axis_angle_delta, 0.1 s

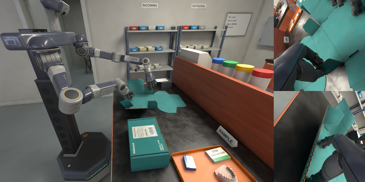R 483 -45 837, 27 2 -96, 4 100 3, 91, tips 15 -7 124, 24 99 126, 6 99 125, -10 40 66, -22 40 59. L 656 116 881, 21 1 -98, -4 100 0, 1, tips 15 -38 125, 24 -53 126, 6 -53 126, -10 -40 66, -22 -39 60. Base. Camera 568 -870 1337, -3 90 -44, 100 2 -2

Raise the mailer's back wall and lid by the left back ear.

right position: 0.1 -0.3 -1.8; rotation: -0.65 0.76 -0.06 0.7; gripper: 7.6; thumb: 0.9 1.8 0.3; index: 0.0 -1.5 0.2; middle: 0.0 0.0 0.0; ring: 0.0 0.0 0.0; little: 0.0 0.0 0.0
left position: -0.9 -0.2 0.6; rotation: 0.33 -0.94 0.08 6.5; gripper: 0.0; thumb: 0.1 -1.1 -0.4; index: -0.1 0.4 -0.2; middle: 0.0 0.2 -0.2; ring: 0.0 0.0 -0.3; little: 0.1 0.0 -0.2
base: 0.0 0.0 0.0
